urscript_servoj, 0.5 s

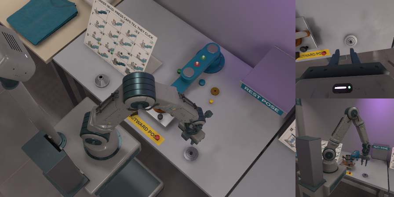R joints 55 23 12 129 -10 30 -30, 331 -266 138, -1 1 -100, -9 -100 -1, 34. Torso joints 565. Base. Camera -160 -522 1555, 32 33 -89, 68 -73 -3
servoj([0.9650, 0.4062, 0.2175, 2.2464, -0.1772, 0.5168, -0.5204])
rq_move(177)
set_torso([0.565])
set_base([0.000, 0.000, 0.0000])

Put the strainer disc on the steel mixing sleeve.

servoj([0.9656, 0.5918, 0.1413, 2.2099, -0.2429, 0.3617, -0.5301])
set_base([0.000, 0.000, 0.0002])
